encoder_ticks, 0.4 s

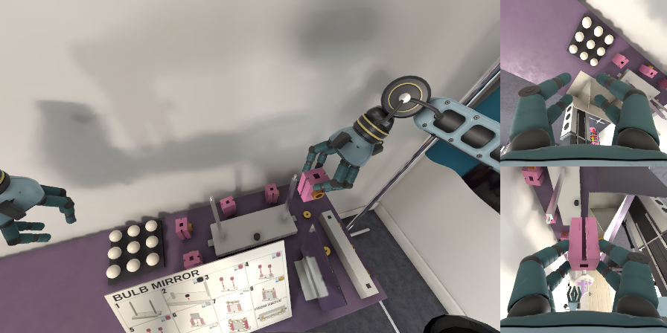R joints 65 65 -62 114 -72 82 31, 404 -171 1142, -13 49 -86, -97 -25 1, 34, tips 19 -24 130, 19 26 131, -19 25 131, -19 -25 131. L joints 91 103 -90 128 -89 89 -19, 328 401 1121, 1 -3 -100, 72 -69 3, 34, tips 19 25 131, 19 -25 131, -19 -25 131, -19 25 131. Torso joints 853. Base. Head -2 52. Camera 127 -3 1546, 62 -3 -79, -4 -100 0
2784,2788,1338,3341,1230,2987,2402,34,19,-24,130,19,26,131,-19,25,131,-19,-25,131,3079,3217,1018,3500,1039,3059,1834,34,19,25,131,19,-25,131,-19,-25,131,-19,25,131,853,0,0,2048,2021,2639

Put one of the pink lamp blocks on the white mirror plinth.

2820,2647,1322,3160,1195,3029,2365,19,19,-3,123,19,-7,117,-19,-7,117,-19,7,117,3079,3219,1019,3502,1039,3059,1834,34,19,26,131,19,-25,131,-19,-25,131,-19,25,131,853,0,0,2048,2021,2639
